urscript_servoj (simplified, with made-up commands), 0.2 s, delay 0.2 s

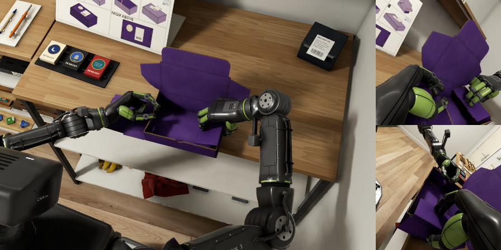R joints 57 40 -42 75 102 -89 -69, 511 -203 65, 0 15 -99, -6 99 15, 49, tips 15 15 124, 24 79 125, 6 79 125, -10 41 66, -22 39 59. L joints 28 34 -53 103 11 -5 107, 495 -19 70, 11 -98 -17, -98 -7 -19, 11, tips 20 -36 123, 23 -64 126, 7 -61 124, -10 -41 64, -21 -39 58. Torso joints 364. Base. Camera -35 -328 1068, 46 17 -87, 37 -93 1
right: servoj([0.9905, 0.6998, -0.7322, 1.3006, 1.7765, -1.5612, -1.1970])
right: rq_move(126)
right: set_thumb([0.015, 0.015, 0.124])
right: set_index([0.024, 0.079, 0.125])
right: set_middle([0.006, 0.079, 0.125])
right: set_ring([-0.010, 0.041, 0.066])
right: set_little([-0.022, 0.039, 0.059])
left: servoj([0.4817, 0.5971, -0.9166, 1.8027, 0.1886, -0.0918, 1.8601])
left: rq_move(225)
left: set_thumb([0.020, -0.036, 0.123])
left: set_index([0.023, -0.064, 0.126])
left: set_middle([0.007, -0.061, 0.124])
left: set_ring([-0.010, -0.041, 0.064])
left: set_little([-0.021, -0.039, 0.058])
set_torso([0.364])
set_base([0.000, 0.000, 0.0000])

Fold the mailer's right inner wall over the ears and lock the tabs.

right: servoj([0.9909, 0.6983, -0.7328, 1.2978, 1.7757, -1.5612, -1.1981])
right: rq_move(130)
right: set_thumb([0.015, 0.016, 0.125])
right: set_index([0.024, 0.078, 0.125])
right: set_middle([0.007, 0.078, 0.125])
right: set_ring([-0.010, 0.041, 0.065])
right: set_little([-0.021, 0.039, 0.059])
left: servoj([0.4843, 0.5928, -0.9276, 1.7750, 0.1885, -0.0760, 1.8556])
left: rq_move(254)
left: set_thumb([0.016, -0.041, 0.121])
left: set_index([0.022, -0.056, 0.123])
left: set_middle([0.006, -0.056, 0.123])
left: set_ring([-0.010, -0.041, 0.061])
left: set_little([-0.021, -0.039, 0.055])
set_base([0.000, 0.000, -0.0007])
